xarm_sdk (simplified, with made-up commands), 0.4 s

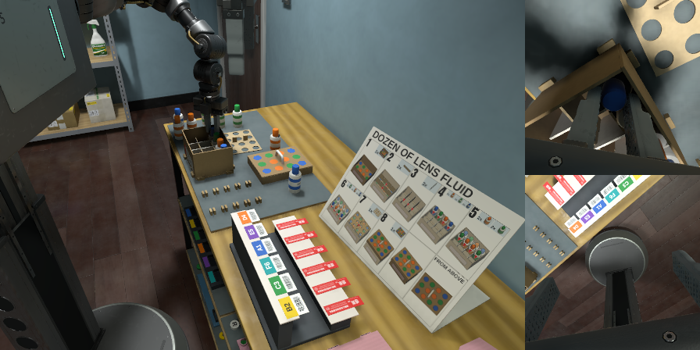R 521 -82 562, 0 0 -100, 0 -100 0, 110. L 321 517 105, 0 0 -100, 95 -31 0, 23. Base. Camera 599 -632 730, -7 81 -58, 100 9 1
right.set_servo_cartesian([520.6, -82.1, 562.5, 180.0, 0.0, 0.0])
right.set_gripper_position(850)
left.set_servo_cartesian([321.4, 517.0, 104.8, -180.0, 0.1, 71.7])
left.set_gripper_position(178)
base.move(0.0, 0.0, 0.0)

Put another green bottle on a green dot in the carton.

right.set_servo_cartesian([520.7, -82.2, 562.4, 179.9, 0.0, 0.0])
left.set_servo_cartesian([321.6, 517.3, 119.6, -179.9, 0.1, 71.7])
